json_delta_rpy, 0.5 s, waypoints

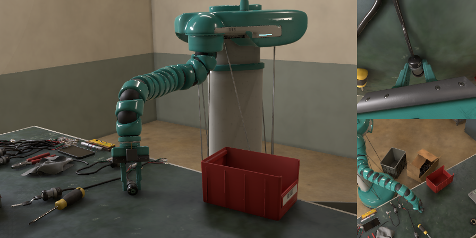R 775 -507 19, 35 0 -94, -16 99 -6, 31. Camera 2008 -444 548, -96 7 -25, 8 100 -3

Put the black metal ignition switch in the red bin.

{"arm": {"position": {"x": 9.4, "y": 13.8, "z": 178.2}, "rotation": {"roll": -4.2, "pitch": -8.8, "yaw": -1.1}, "grip": 0.19}}
